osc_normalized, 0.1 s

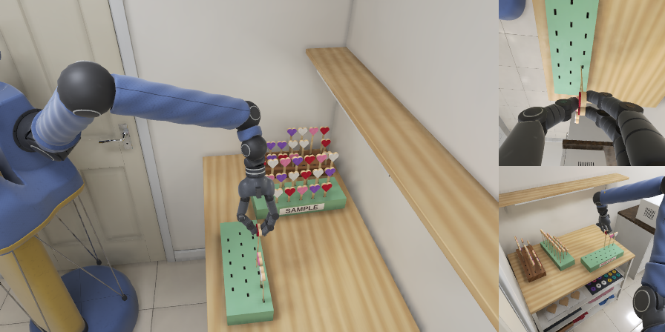R 164 -991 279, -27 -21 -94, 59 -81 1, 7, tips 0 -15 177, 15 14 178, -15 15 178. Base. Camera -531 -1324 1119, 70 37 -61, 47 -88 0

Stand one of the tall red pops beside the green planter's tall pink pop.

[-0.014, -0.007, -0.013, 0.005, -0.001, -0.005, 1.00, 0.000, 0.000, 0.000, 0.000, 0.000, 0.000, 0.000, 0.000, 0.000, 0.000, 0.000, 0.000]
